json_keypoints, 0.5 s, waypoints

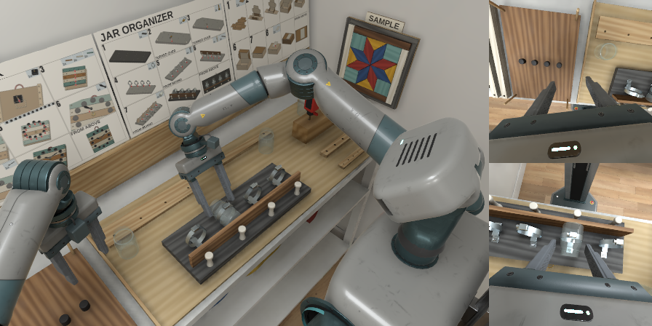R 548 -11 93, -48 0 -88, -1 100 0, 74. L 564 356 184, 0 0 -100, 26 -97 0, 77. Base. Camera 13 413 887, 52 -51 -68, -70 -71 0
{"right": {"points": [605.7, -10.9, 198.2, 548.2, -58.2, 92.9, 547.3, 36.0, 93.2]}, "left": {"points": [564.2, 356.2, 304.3, 577.0, 309.4, 184.4, 552.0, 402.8, 184.2]}, "base": [0.0, 0.0, 0.000]}

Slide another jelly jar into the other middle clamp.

{"right": {"points": [598.0, -89.3, 271.8, 584.1, -137.9, 153.3, 574.3, -44.3, 153.4]}, "left": {"points": [563.8, 355.7, 304.7, 576.7, 309.1, 184.7, 551.7, 402.5, 184.7]}}
